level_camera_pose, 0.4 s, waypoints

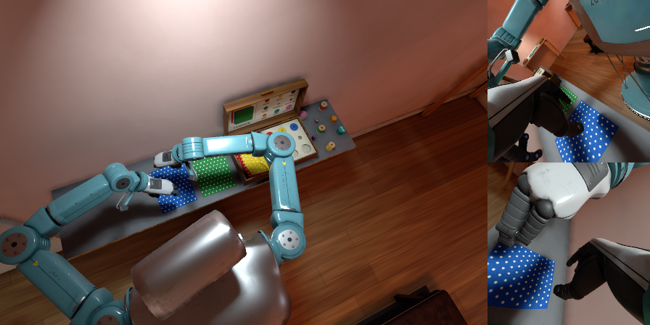R -193 1004 389, -1 99 16, -100 -1 -2, 30, tips 15 16 124, 15 78 125, 6 43 74. L -192 1003 278, 0 100 4, -99 1 -11, 30, tips 15 -16 124, 15 -78 126, 7 -44 74. Base. Camera 1136, 8 92 38, 100 -9 0
R452751347499599516400499498030t500500500i500500500m500500500 L452751319500600504401501489030t500500500i500500500m500500500 B500500500

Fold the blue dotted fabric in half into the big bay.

R458759347503600509410499543030 L446759322504600506407501536030t500499500m500500499
